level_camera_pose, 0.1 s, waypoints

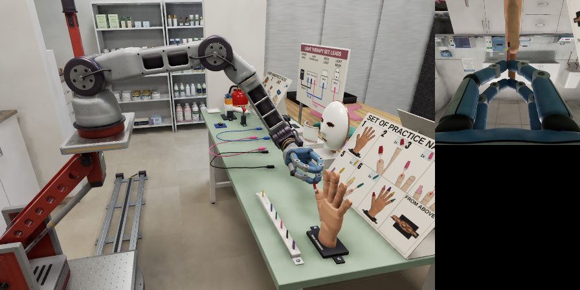R 265 404 697, 15 9 -98, 99 2 16, 0, tips 18 -6 145, 18 6 146, -18 4 145, -18 -4 145. Base. Camera 577, -1 40 92, 100 3 0
R566601424515509402599502516000t500500500i500500500m500500500r500500500 B500500500

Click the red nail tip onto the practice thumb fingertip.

R567603423515509402599502515000t500530478i500457464m500459465r500541465 B500501500
